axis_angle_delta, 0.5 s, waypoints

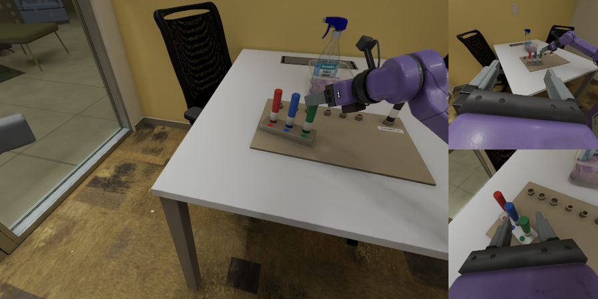R 556 -412 863, 82 9 -57, 11 -99 0, 50. L 378 139 1024, 57 -82 -8, -81 -55 -20, 94. Base. Camera 132 -25 1126, 73 -22 -65, -29 -96 0

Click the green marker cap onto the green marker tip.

right position: -5.3 -0.6 4.8
left position: 0.0 0.0 0.0
base: 0.0 0.0 0.0
